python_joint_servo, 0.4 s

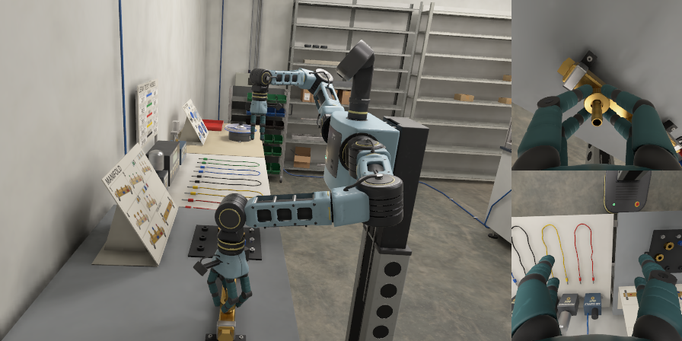R joints -3 119 23 120 -56 91 127, 363 -304 300, 0 0 -100, 0 100 0, 112, tips 19 -66 131, 19 66 131, -19 66 131, -19 -66 131. L joints 82 86 -92 94 -92 80 -41, 420 494 78, 0 0 -100, 65 -76 0, 10, tips 19 13 130, 19 -13 130, -19 -14 130, -19 15 130. Torso joints 753. Base. Camera 396 1271 639, -2 -95 -30, -100 0 7
right.servo_j([-0.057, 2.076, 0.404, 2.096, -0.971, 1.580, 2.220])
right.gripper.move(0.112)
right.move_thumb(0.019, -0.066, 0.131)
right.move_index(0.019, 0.066, 0.131)
right.move_middle(-0.019, 0.066, 0.131)
right.move_ring(-0.019, -0.066, 0.131)
left.servo_j([1.423, 1.501, -1.600, 1.644, -1.598, 1.390, -0.723])
left.gripper.move(0.010)
left.move_thumb(0.019, 0.013, 0.130)
left.move_index(0.019, -0.013, 0.130)
left.move_middle(-0.019, -0.014, 0.130)
left.move_ring(-0.019, 0.015, 0.130)
torso.move(0.753)
base.move(0.000, 0.000, 0.000)

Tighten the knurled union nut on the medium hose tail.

right.servo_j([-0.052, 2.073, 0.401, 2.099, -0.972, 1.581, 2.221])
left.servo_j([1.497, 1.504, -1.679, 1.649, -1.591, 1.386, -1.773])
left.gripper.move(0.000)
left.move_thumb(0.018, 0.004, 0.126)
left.move_index(0.019, 0.002, 0.123)
left.move_middle(-0.019, 0.003, 0.122)
left.move_ring(-0.019, -0.002, 0.122)
